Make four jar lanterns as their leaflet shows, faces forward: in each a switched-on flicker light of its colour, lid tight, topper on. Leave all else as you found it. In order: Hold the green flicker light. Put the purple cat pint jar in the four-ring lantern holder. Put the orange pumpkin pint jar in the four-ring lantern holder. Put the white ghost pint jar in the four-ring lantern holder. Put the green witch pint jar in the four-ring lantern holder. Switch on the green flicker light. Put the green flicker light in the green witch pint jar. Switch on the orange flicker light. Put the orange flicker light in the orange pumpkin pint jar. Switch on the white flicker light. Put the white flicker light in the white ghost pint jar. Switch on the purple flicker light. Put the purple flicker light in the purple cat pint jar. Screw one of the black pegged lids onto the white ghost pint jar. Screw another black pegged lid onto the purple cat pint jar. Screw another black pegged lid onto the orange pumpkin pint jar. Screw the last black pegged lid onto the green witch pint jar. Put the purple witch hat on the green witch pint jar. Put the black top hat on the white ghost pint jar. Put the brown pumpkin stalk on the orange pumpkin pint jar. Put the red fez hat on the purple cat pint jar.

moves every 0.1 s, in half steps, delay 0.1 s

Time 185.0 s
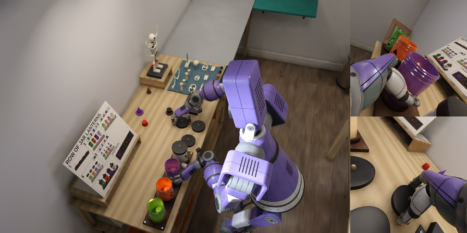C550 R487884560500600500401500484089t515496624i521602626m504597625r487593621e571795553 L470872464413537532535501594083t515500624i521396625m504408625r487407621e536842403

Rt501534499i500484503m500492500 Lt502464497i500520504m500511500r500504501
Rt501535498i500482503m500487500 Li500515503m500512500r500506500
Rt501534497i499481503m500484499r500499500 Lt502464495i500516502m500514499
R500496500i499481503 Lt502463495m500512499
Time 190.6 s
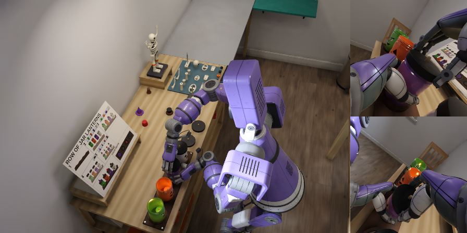C550 R473853464500600499462499408082t516502625i521599626m505598625r487595621e532791537 L470872464413537533536500593076t515497625i521401626m504409626r487408622e536842402

R503508499499596502500e549588485
R500508500499604502500e532584468
R498508499499610502500e515576450
R498506499499604502500e500566440
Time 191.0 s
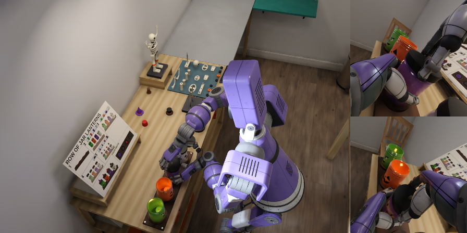C550 R473854463499600500412499452082t514501625i521599626m505598625r487595621e541806535 L470872464413537533536500593076t515497625i521401626m504409626r487408622e536843402

R500506500499596502500t503534497m500484500
R500506500501576503500
R499506502501564503500e483530446
R499506502502554501500e478514457
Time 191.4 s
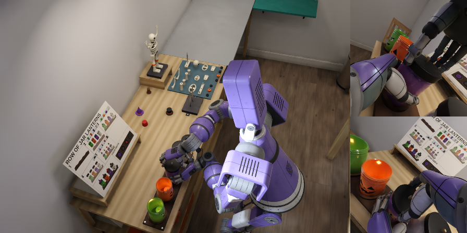C550 R473854463498600500401498514082t515501625i521599626m505598625r487595621e539818523 L470872464413537533536500593076t515497625i521401626m504409626r487408622e536842402

R499506502502550501500
R499506502502548501500t509534498i496483503
R499506502500548500500
R501506503500548500500t515534498m497483500e485514455 Lt503462495i500511502
